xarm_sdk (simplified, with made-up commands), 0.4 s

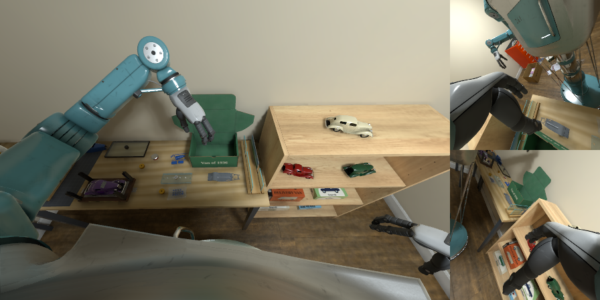R 200 -440 1041, 0 1 -100, 77 64 1, 96, tips 15 -12 123, 21 106 124, 4 106 125. L 407 146 1165, 1 0 -100, 48 88 0, 66, tips 15 -6 124, 21 -87 125, 4 -87 125. Base. Head 8 53. Camera 100 10 1512, 60 8 -80, 14 -99 0
right.set_servo_cartesian([200.5, -440.1, 1040.6, 179.6, -0.1, 129.7])
right.set_gripper_position(850)
right.move_thumb(15.0, -12.0, 123.1)
right.move_index(21.2, 105.6, 124.3)
right.move_middle(4.1, 106.3, 125.3)
left.set_servo_cartesian([406.7, 145.6, 1165.1, 179.9, 0.4, 151.4])
left.set_gripper_position(585)
left.move_thumb(15.2, -6.3, 124.4)
left.move_index(21.2, -87.4, 125.4)
left.move_middle(3.6, -87.3, 125.3)
base.move(0.0, 0.0, 0.0)
head.move(8.1, 52.9)

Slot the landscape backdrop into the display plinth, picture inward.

right.set_servo_cartesian([200.3, -439.6, 1040.9, 179.6, -0.1, 129.7])
left.set_servo_cartesian([406.6, 146.5, 1165.1, 179.9, 0.4, 151.4])
left.set_gripper_position(590)
left.move_thumb(15.1, -6.4, 124.5)
left.move_index(21.2, -87.6, 125.4)
left.move_middle(3.6, -87.5, 125.3)
base.move(24.7, -54.5, 1.6)
